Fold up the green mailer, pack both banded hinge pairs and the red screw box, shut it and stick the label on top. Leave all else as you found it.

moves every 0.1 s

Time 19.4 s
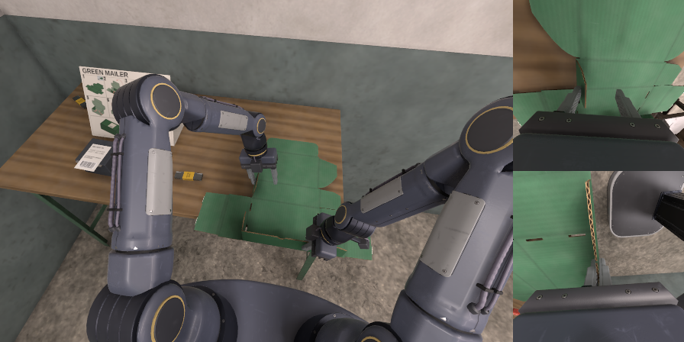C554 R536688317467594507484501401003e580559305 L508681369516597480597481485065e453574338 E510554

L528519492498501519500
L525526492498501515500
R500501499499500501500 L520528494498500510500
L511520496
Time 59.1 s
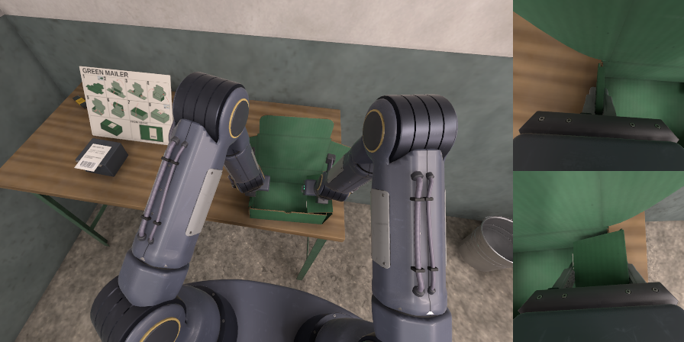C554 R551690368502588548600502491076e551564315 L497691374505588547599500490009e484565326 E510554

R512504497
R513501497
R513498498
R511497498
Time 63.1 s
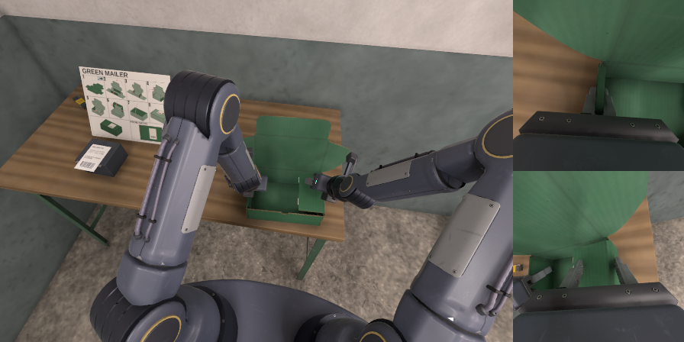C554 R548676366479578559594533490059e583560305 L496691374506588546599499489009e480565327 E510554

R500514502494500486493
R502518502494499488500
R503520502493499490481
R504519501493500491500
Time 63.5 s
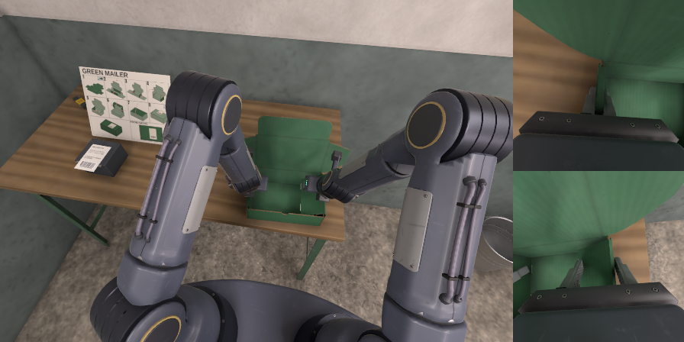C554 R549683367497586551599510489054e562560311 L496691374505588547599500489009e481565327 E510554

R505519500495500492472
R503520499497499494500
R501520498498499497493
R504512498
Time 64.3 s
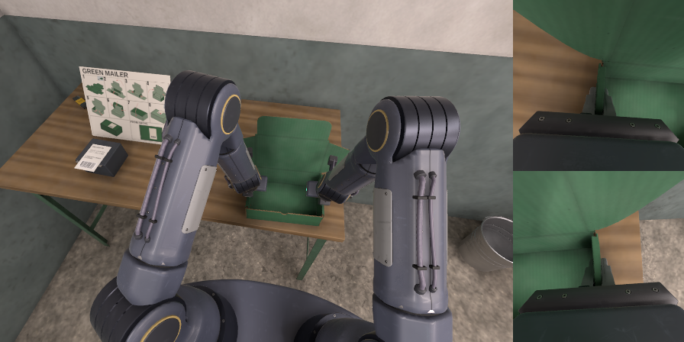C554 R554692367506588547599500489009e553565316 L495692374505588547599500489009e480565327 E510554

R498499499
R499497499
R499494499
R499492499
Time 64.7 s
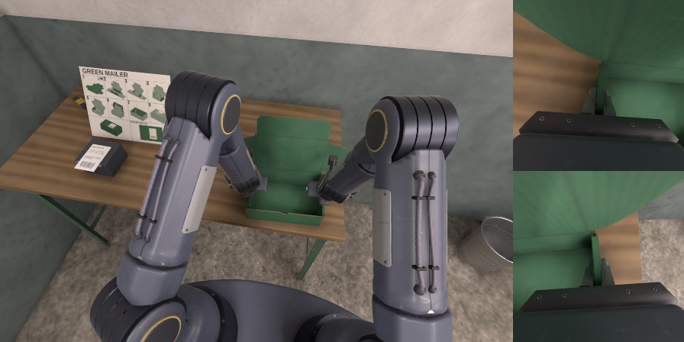C554 R554691367506588546599499489009e552565315 L496691374506588547599500489009e480565327 E510554

R498492499
hold
hold
hold
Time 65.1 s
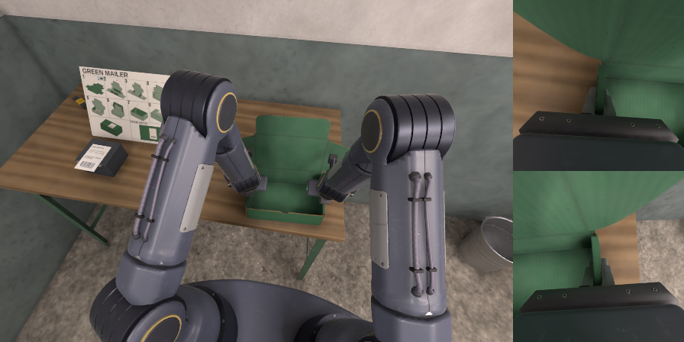C554 R554690367507588546599498488009e550564314 L496691374507588546599499488009e479564327 E510554

R498503500501500502507
R497508500
R499511500
R499510499
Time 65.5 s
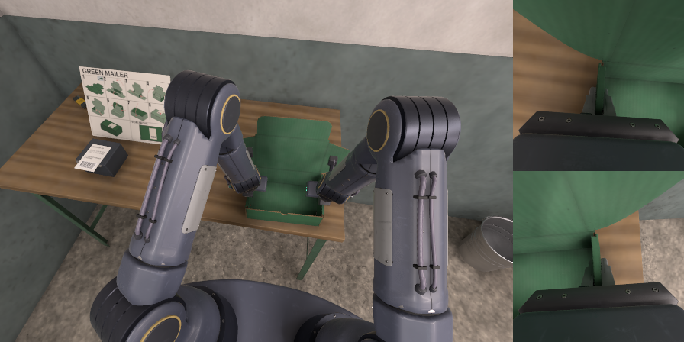C554 R554692367506588547599500489009e554566316 L495691374505588547599500489009e480565327 E510554

R499512499500500500500
R499515499
R500516499
R500516500502500500507
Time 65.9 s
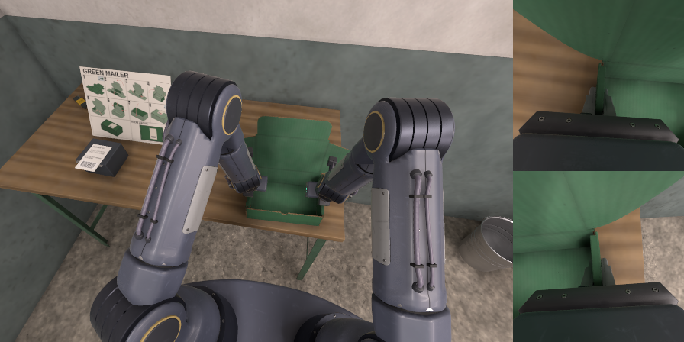C554 R554694367506589545599500488010e553567317 L496692374505588547599500489009e481565328 E510554

R500517500
R500518500
hold
hold
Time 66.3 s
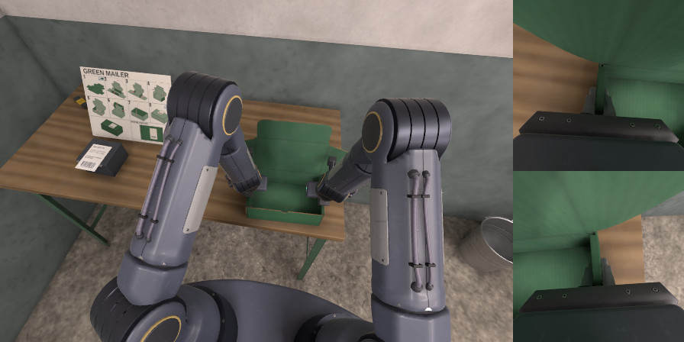C554 R554694367505590544599500488010e553567318 L496692375505588547599500489009e481565328 E510554

hold
R500517501
hold
hold
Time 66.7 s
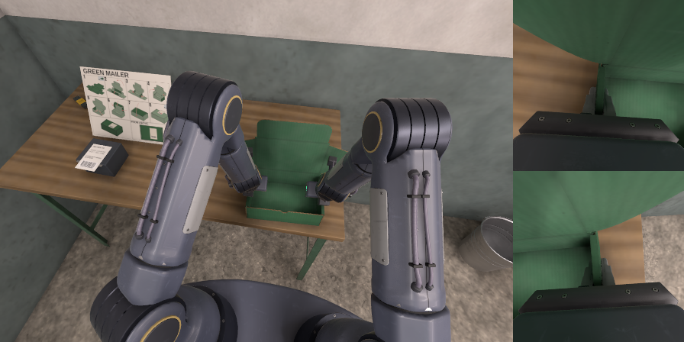C554 R554694367505590544599500488010e553567318 L496692375505588547599500489009e481565328 E510554

R500510501504500500520 L502499499500500500521
R500504501
R500499501
R500494501 L502497498
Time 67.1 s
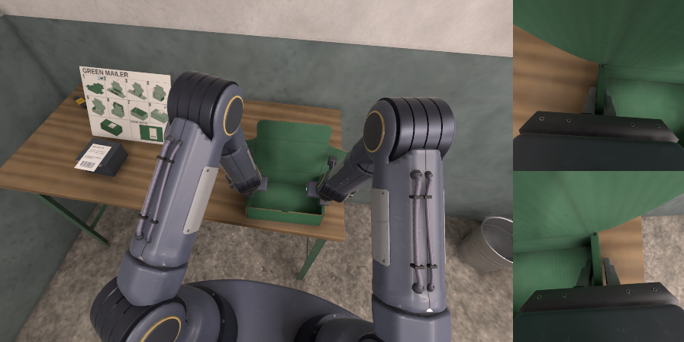C554 R554693367505590544599500488021e553566316 L496691374505588547599500489009e481565327 E510554

R500485497 L501487495
R499476493 L498477493
R498470491 L498471491
R499471491500501500500 L498472490500499500500
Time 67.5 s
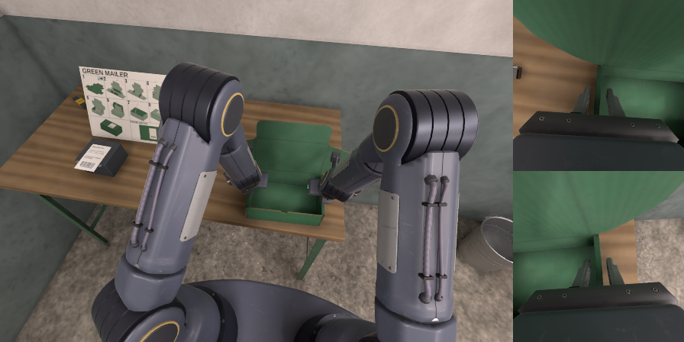C554 R553683364505588547599500488030e552559311 L495682371505588547599500489030e482558320 E510554

R499472491499506505500 L497473490497493500500
R499473490497512510500 L497474489495487499500
R503474490496516513540 L498472489495483498527
R509472490494519516540 L488471487494479497500
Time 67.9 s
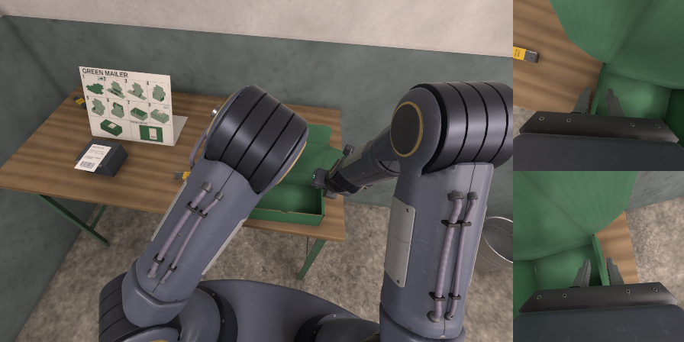C554 R554672360500591542594514470030e551550301 L494670366499591541600497509030e500553300 E510554

R519471490493522517540 L478472484493476497500
R529476492491523516540 L468480483492475498500
R537481495489524515539 L462487483491475498500
R541482499488525513500 L459491483491475497500e505506502
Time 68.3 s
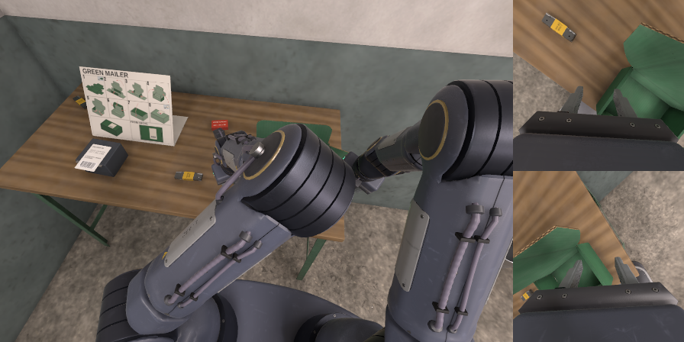C554 R565663358491594532576527441061e554545295 L482663360491595529591496540057e510556288 E510554

R541481502488525510500 L460492484492475497500
R541477505487525507500e491512515 L460492484492475497500
R538475509486525504500 L464493485493478498500
R537473515486527501500 L477496490495486499500
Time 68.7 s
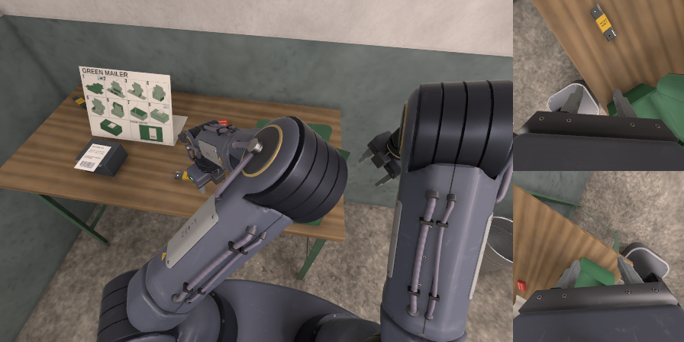C554 R583653361490598517545520413071e551549300 L466659354488598514571499570057e509557292 E510554

R536474517487527498500
R535475518488527495500
R531477517490525494500
R517487511494515496500
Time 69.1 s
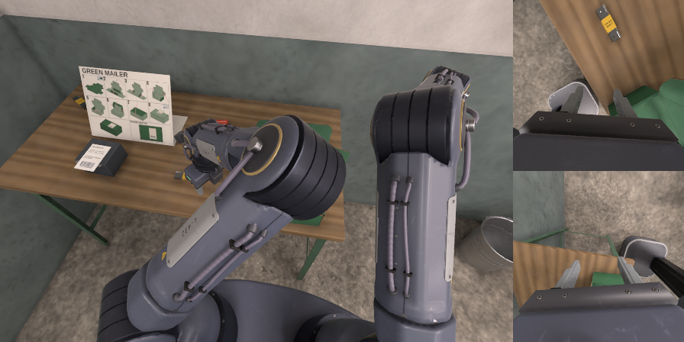C554 R599641369500600501506501400071e551558310 L464659353487598512568500573057e509557293 E510554

L499499499
R499499499
R499499498501500500500
hold
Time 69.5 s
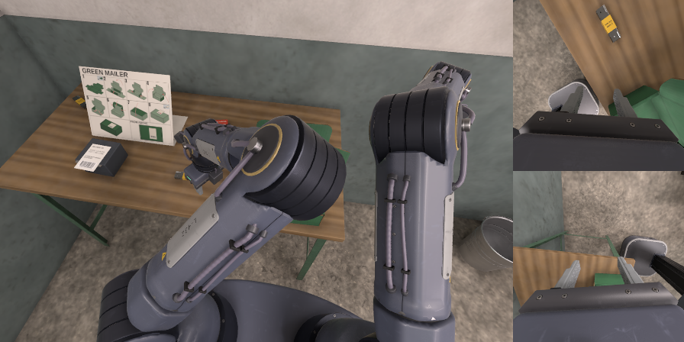C554 R599641369500600500504500400071e551560311 L464659353487598512569500573057e509557293 E510554

hold
R499499500500500500500
L499500500
R499500499
hold
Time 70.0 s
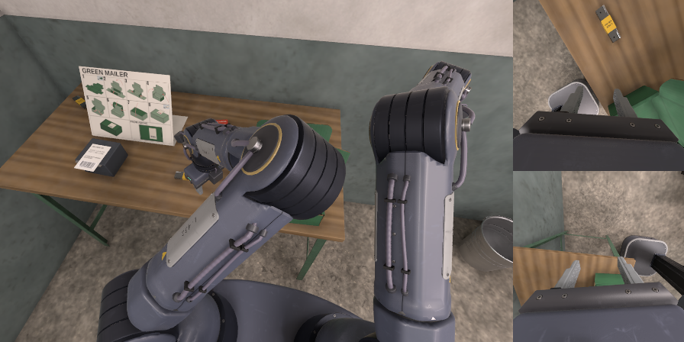C554 R599641370500600500504500400071e551560311 L464659353487598512569500573057e509557293 E510554

hold
hold
B501502500
B504507500
B508515501
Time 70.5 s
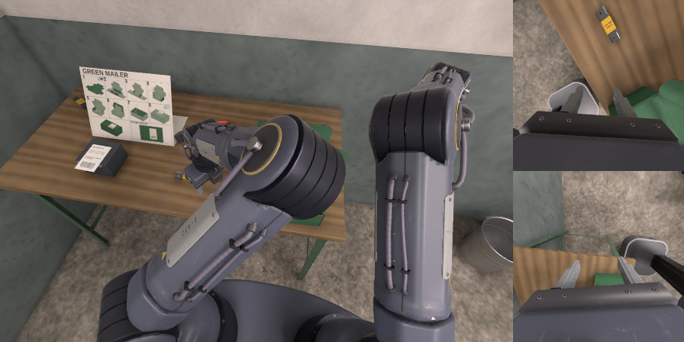C554 R599641370500600500504500400071e550560312 L464659353487598512569500573057e508557293 E510554

B512523502
B516530502
B520536502
B524542502
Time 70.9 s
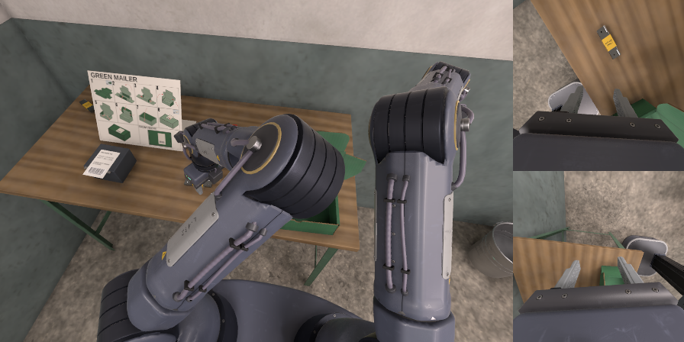C554 R599641370500600500504500400071e551560312 L464659353487598512569500573057e509557293 E510554

B527547503
B528551503
B530555504
L499499498 B532560504
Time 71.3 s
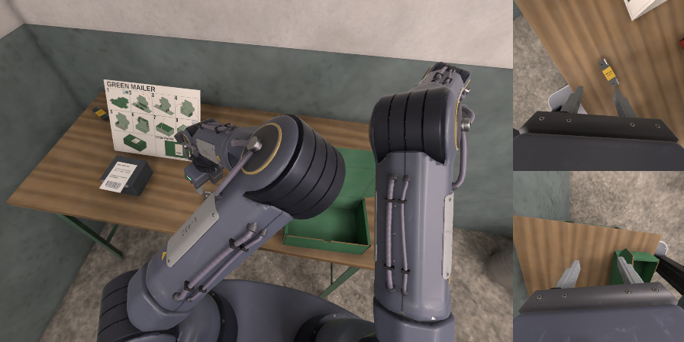C554 R599642370500600500504500400071e548560314 L464659353487598512569500573057e506557295 E510554

B534562504
B535562503
B535562504
B535564504
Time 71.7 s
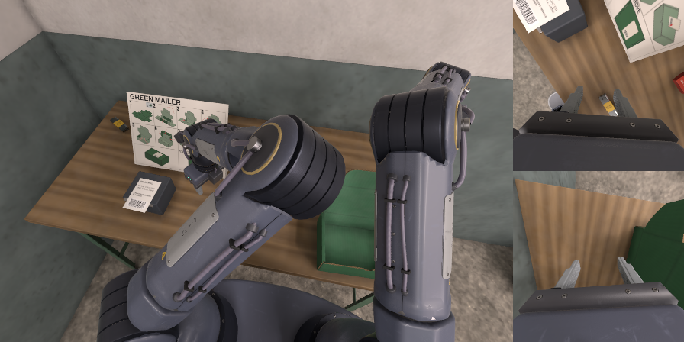C554 R599641370500600500504500400071e551560312 L464659353487598512569500573057e509557293 E510554

B533561504
B532558503
B531556503
B528552503
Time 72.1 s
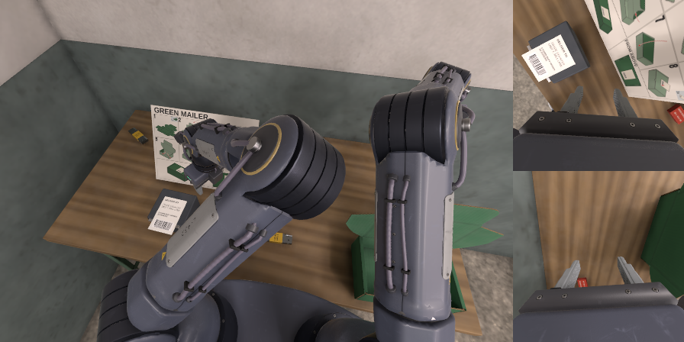C554 R599641369500600500504500400071e551560311 L464659353487598512569500573057e509557293 E510554

B526548503
B523542503
B520536503
B516528502
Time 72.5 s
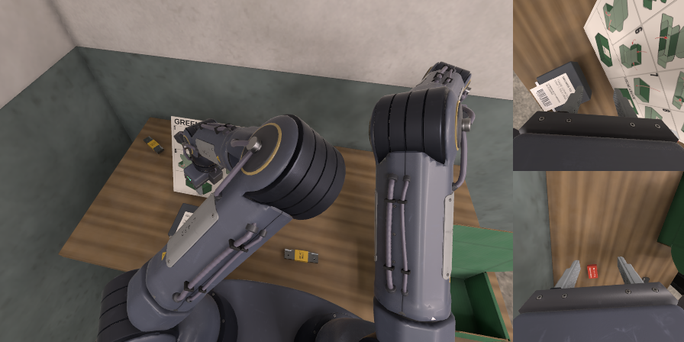C554 R599641369500600500504500400071e552560311 L465659353487599512569500573057e510557292 E510554

B512521501
B508514501
B504507501
hold
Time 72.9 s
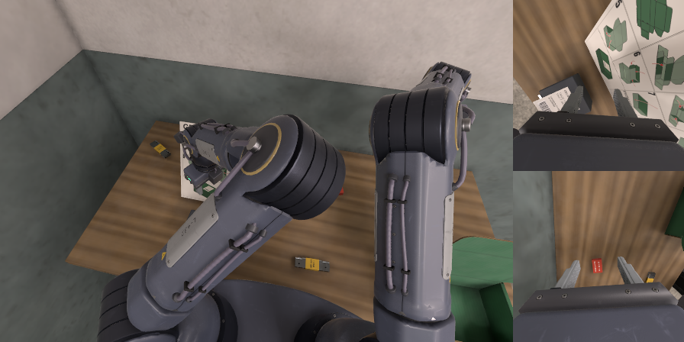C554 R599641369500600500504500400071e551560311 L464659353487599512569500573057e510557292 E510554

hold
hold
hold
hold
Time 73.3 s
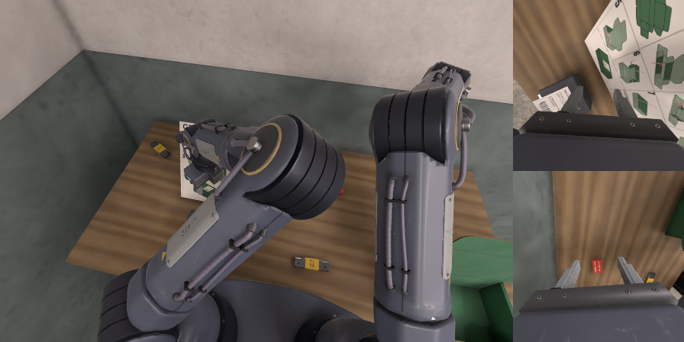C554 R599641370500600500504500400071e551560311 L464659353487598512569500573057e509557293 E510554

hold
R491511499498500489500 L478497506
R481523500496500479500 L456494514
R468533502497499482500 L443494519e467495537
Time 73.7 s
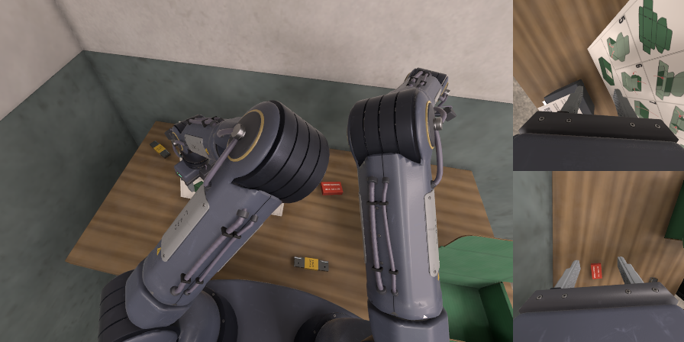C554 R595647370515599497504497400071e540563313 L455658356487598512569500573057e503555299 E510554

R464540502499500492500 L446495520e468499536
R463547501501500502500 L450497523e467504537
R461549501502500509500 L453501527e467509538
R460549501502500515500 L455506531e467515538
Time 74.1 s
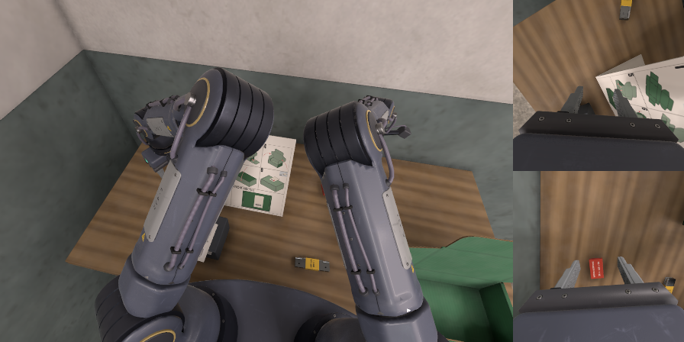C554 R580666371516599497504497400071e531570315 L434657366487599512569500573057e489556314 E510554

R462545501503500516500 L458509534e468520538
R477527500502500511500 L461511535e470524536
L464513537
L471516541
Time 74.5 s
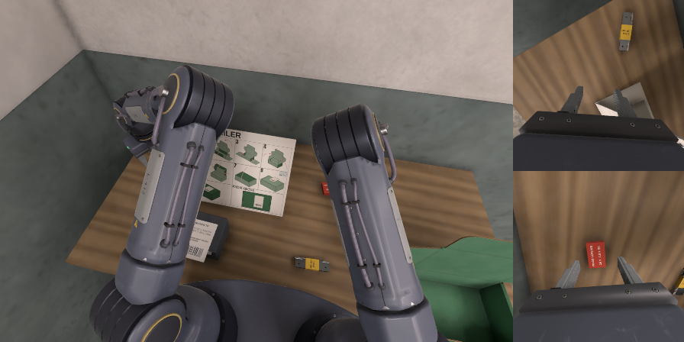C554 R570678371500600500504499400071e535573318 L416662381487599511569500573057e475566330 E510554

L479519544501499500500
L488522547
L494524549
L497525549e479550522
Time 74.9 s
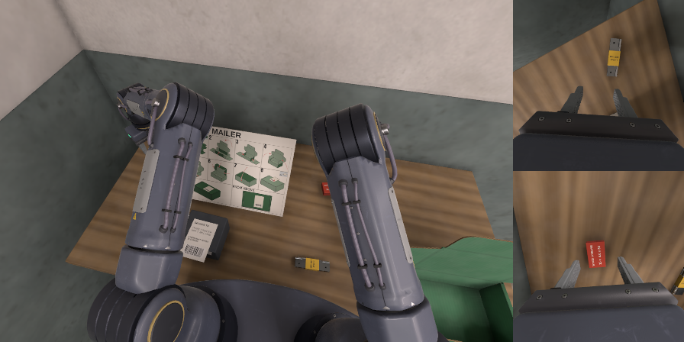C554 R570678371500600500504500400071e535573318 L409672401487599511568500573057e465583341 E510554

L498524545e477550518
L501515528
hold
L503498501
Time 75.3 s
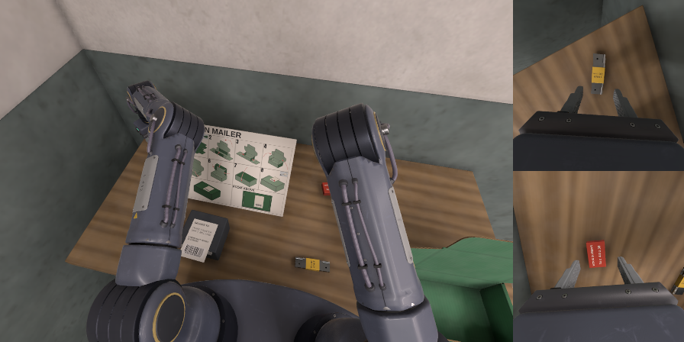C554 R570678371500600499504499400071e535573317 L408678414487599511568500573057e458596345 E510554

hold
hold
L501499499
hold
R501500499 L502498498
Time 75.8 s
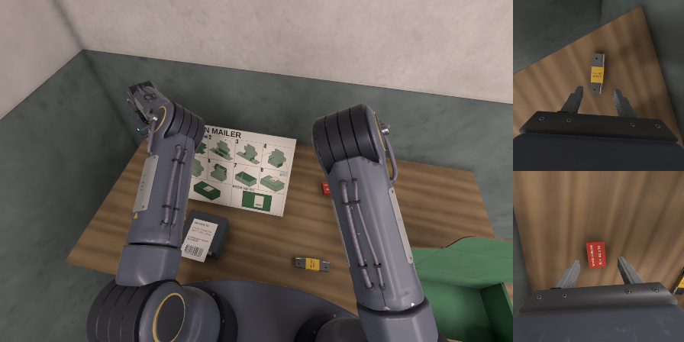C554 R570678371500600499504499400071e535573318 L408678414487598512568500573057e458596346 E510554

R502500499
L502498498
hold
hold
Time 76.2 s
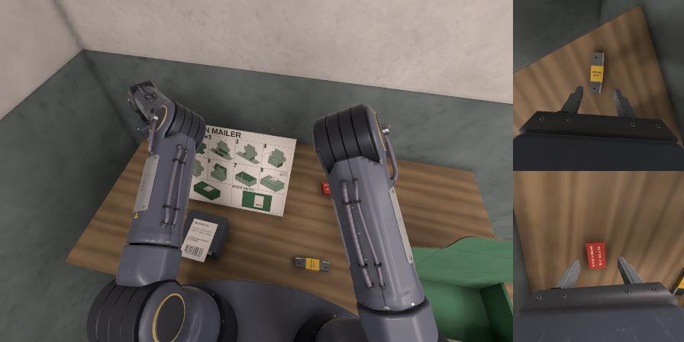C554 R570678371500600499504499400071e535573318 L409678414487598512568500573057e459595346 E510554

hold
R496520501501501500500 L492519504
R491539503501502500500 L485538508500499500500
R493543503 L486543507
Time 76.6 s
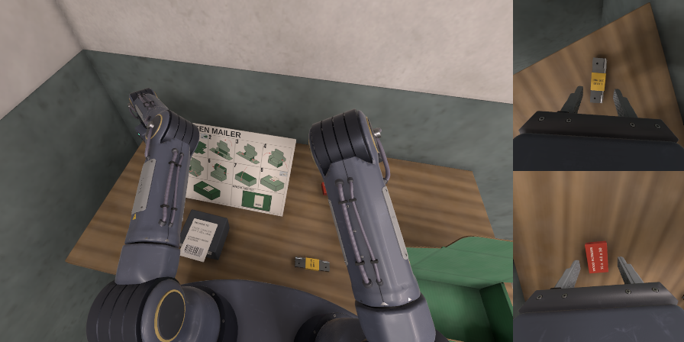C554 R568686372500600500503500400071e535578320 L405686416487599512568500574057e454602347 E510554

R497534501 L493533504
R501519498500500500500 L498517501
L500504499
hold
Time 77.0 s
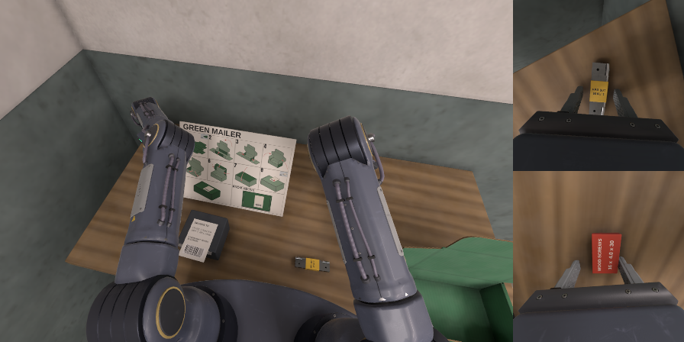C554 R568696372500600500502500400071e536584323 L403695417487599512567500574057e450610348 E510554

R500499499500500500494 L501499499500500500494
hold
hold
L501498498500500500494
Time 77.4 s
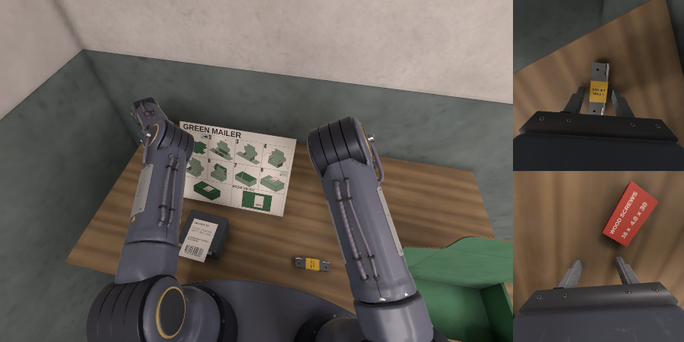C554 R568696372500600499502499400065e536584323 L404695417487599511567500574047e450610348 E510554

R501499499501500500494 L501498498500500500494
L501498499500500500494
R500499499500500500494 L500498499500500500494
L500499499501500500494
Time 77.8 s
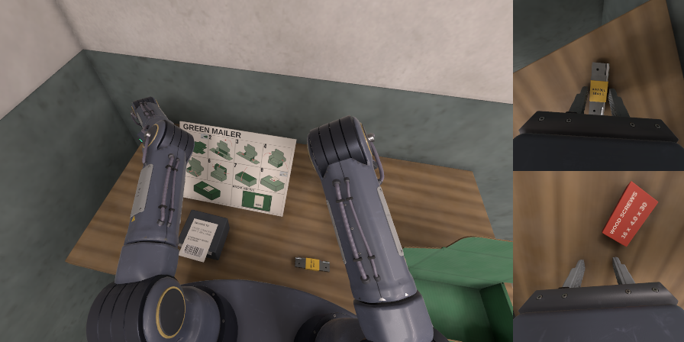C554 R567696372500600500502500400053e536584323 L403695417488599511567500574035e450610348 E510554

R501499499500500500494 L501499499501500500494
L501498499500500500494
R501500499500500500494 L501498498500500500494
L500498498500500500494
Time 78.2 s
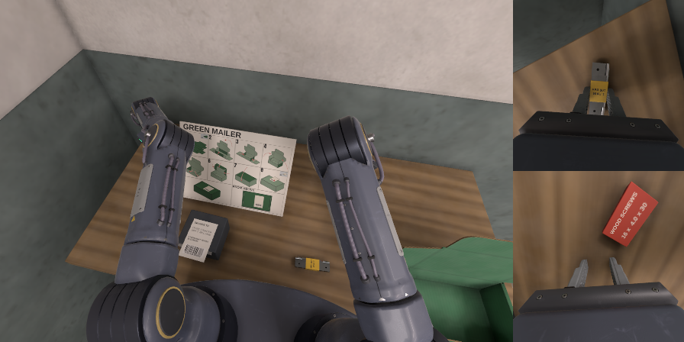C554 R568696372501600500502500400041e536584323 L404695417488599512567500574031e450610347 E510554

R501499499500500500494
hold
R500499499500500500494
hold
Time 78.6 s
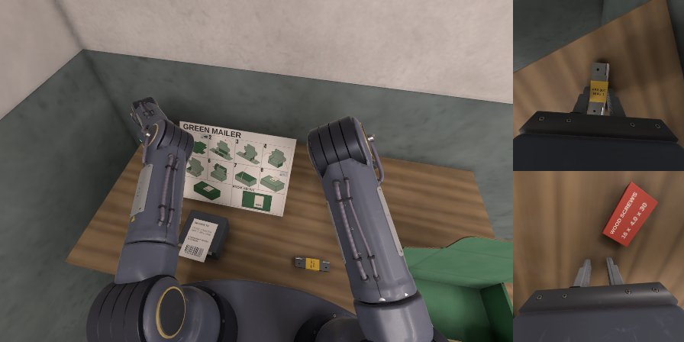C554 R568696372501600500502500400029e536584323 L404695417488599511567500574031e450610347 E510554

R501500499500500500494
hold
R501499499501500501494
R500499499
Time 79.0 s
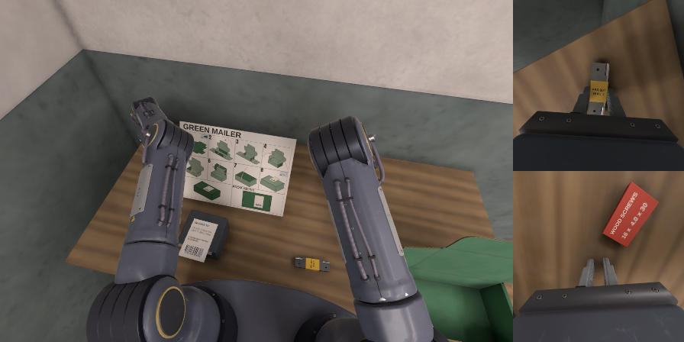C554 R568696372500600500502500400017e536584323 L404695417488599511567500574031e450610347 E510554

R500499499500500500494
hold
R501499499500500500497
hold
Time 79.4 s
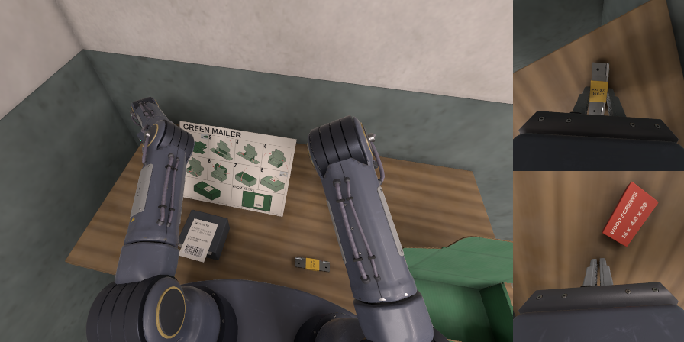C554 R568696372500600500502500400005e536584323 L404695417488599511567500574031e450610347 E510554

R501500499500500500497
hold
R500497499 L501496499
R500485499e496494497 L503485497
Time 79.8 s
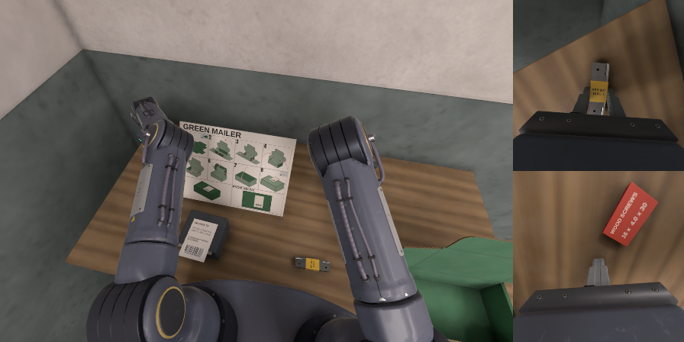C554 R568695372500600500502500400000e536584323 L404695417488599511567500574031e450610347 E510554

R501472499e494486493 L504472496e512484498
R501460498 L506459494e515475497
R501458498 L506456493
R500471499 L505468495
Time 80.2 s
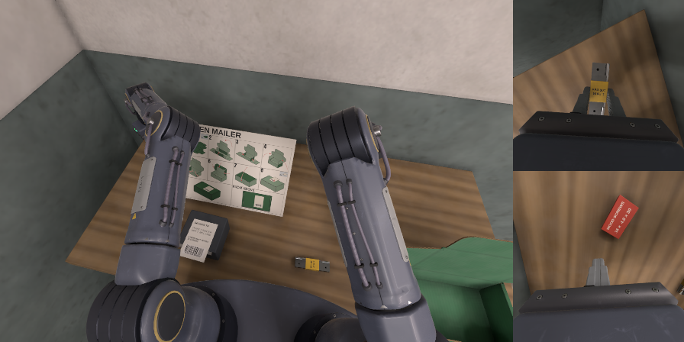C554 R568679372500600500502500400000e534575319 L406679415488599512567499574031e455599347 E510554

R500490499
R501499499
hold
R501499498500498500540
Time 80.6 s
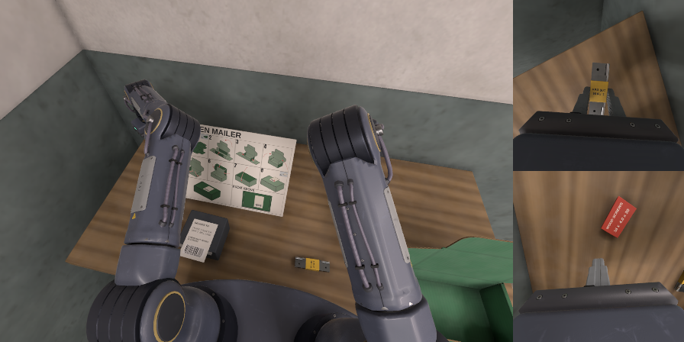C554 R568678372500600500502500400000e534574317 L406678415488599511567500574031e456597346 E510554

R503500497500488500540
R506500495500477500540
R508500494500472500540
R508499494501472500540
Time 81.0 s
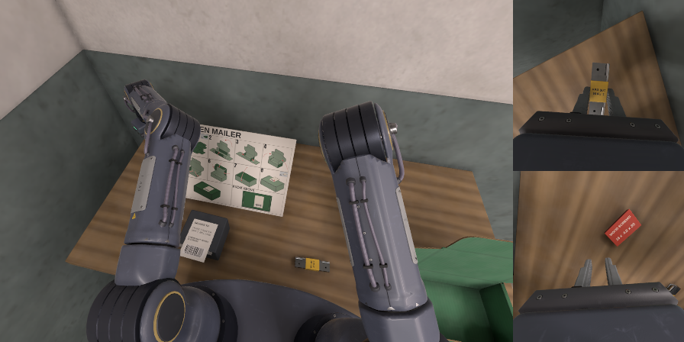C554 R570678370501600500534500406032e537571317 L406678415488599511567500574031e456597346 E510554

R507499495500472501540
R508499494500471501532
R508499494500472500500e512496499
R508499494500472500500e510497499
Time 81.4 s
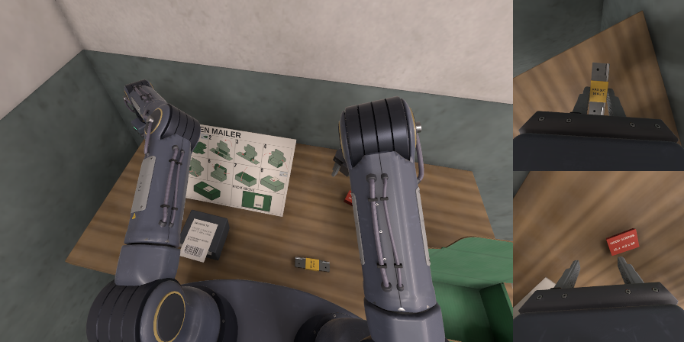C554 R573678368500600500570500428071e543568316 L406678415488599511567500574031e456597346 E510554

R507499495500471500500
R508499494500471500500
R508500494500471500500
R508500494500472500500
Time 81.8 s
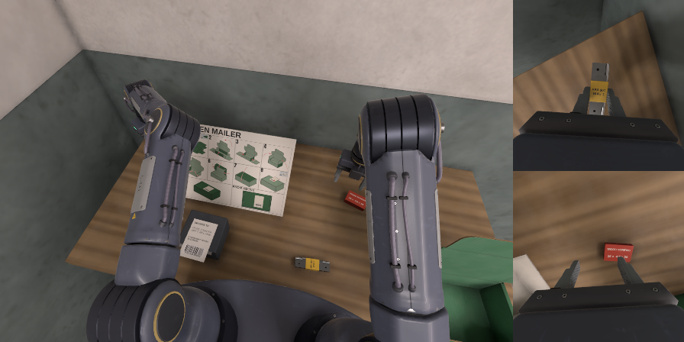C554 R576678367500600500591500459071e549566315 L406678415488599511567500574031e456597346 E510554

R508500494500472500500
R507499494500472500500
R507499494500471500500
R508499494500471500500
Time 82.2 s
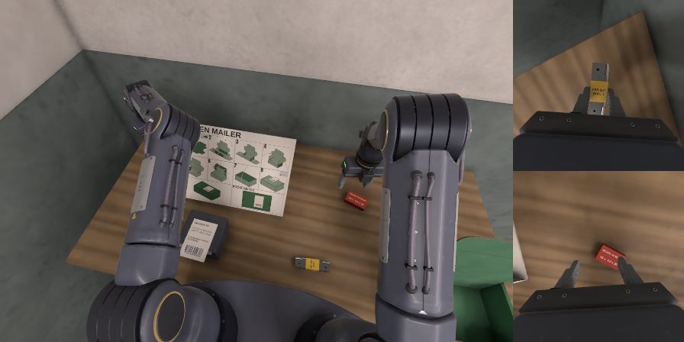C554 R579678364500600500600500506071e556563314 L406678415488599511567500574031e456597346 E510554

R508499494500472500500
R508499495500472500500
R507499495500472500500e512499498
R507499494500472500500e512499498
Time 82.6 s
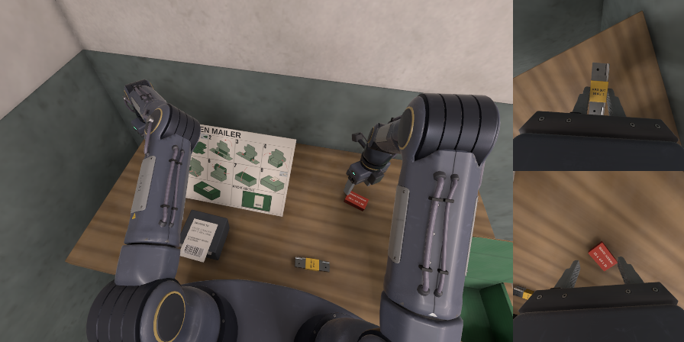C554 R582678363500600500591500542071e563562312 L406678415488599511567500574031e456597346 E510554

R507500494500471500500e514499497
R508500494500471500500e515499497
R507499494500471500500e515499496
R506499495500474500500e514500496
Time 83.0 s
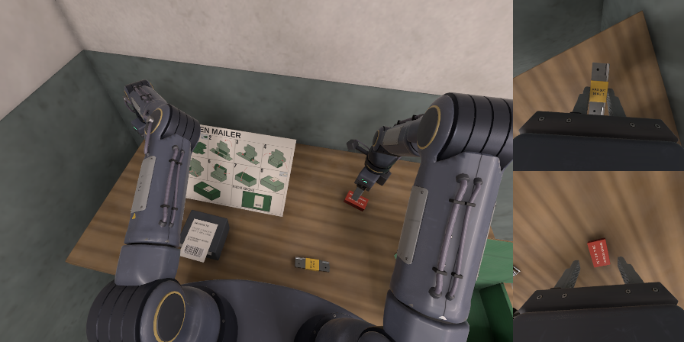C554 R585678360500600500561500579071e569561310 L406678415488599511567500574031e456597346 E510554

R505500496500484500500e509501498
R502499498500494500500e503501500
L500498499
hold
